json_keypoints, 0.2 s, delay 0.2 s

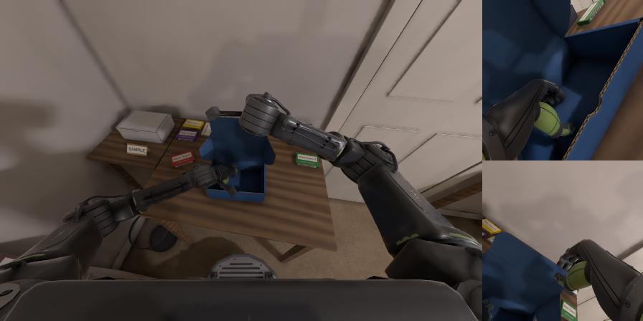R 532 -37 1071, 37 -5 -93, 92 -8 38, 12, tips 15 33 124, 21 60 126, 4 60 125, -13 61 122, -28 62 109. L 470 56 780, 9 1 -100, -83 55 -7, 57, tips 15 -11 125, 21 -83 126, 4 -83 125, -13 -83 122, -28 -85 110. Base. Head 0 52. Camera 94 1 1412, 62 0 -79, 0 -100 0
{"right": {"points": [486.8, -31.4, 1182.5, 516.6, -35.8, 1065.2, 546.5, -38.3, 1077.4], "thumb": [15.4, 32.7, 124.3], "index": [21.4, 60.2, 125.6], "middle": [3.8, 60.0, 125.3], "ring": [-12.6, 60.5, 122.0], "little": [-27.5, 62.1, 109.1]}, "left": {"points": [459.3, 54.4, 899.8, 437.9, 76.9, 777.6, 502.3, 34.7, 782.9], "thumb": [15.4, -10.6, 124.7], "index": [20.9, -82.6, 125.7], "middle": [3.8, -82.8, 125.3], "ring": [-12.7, -83.4, 121.6], "little": [-27.7, -85.0, 109.6]}, "base": [0.0, 0.0, 0.000], "head": [-0.001, 0.909]}

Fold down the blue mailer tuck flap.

{"right": {"points": [489.4, -31.0, 1169.7, 524.8, -35.8, 1054.7, 543.2, -37.3, 1062.1], "thumb": [15.4, 41.5, 121.8], "index": [20.7, 54.0, 123.4], "middle": [3.8, 57.1, 124.3], "ring": [-12.6, 59.1, 122.0], "little": [-27.5, 62.0, 109.1]}, "left": {"points": [455.4, 57.7, 883.1, 442.0, 74.6, 761.0, 494.2, 41.0, 766.6], "thumb": [19.4, -19.5, 124.8], "index": [20.8, -82.7, 125.7], "middle": [3.8, -83.4, 125.2], "ring": [-12.7, -83.5, 121.6]}}
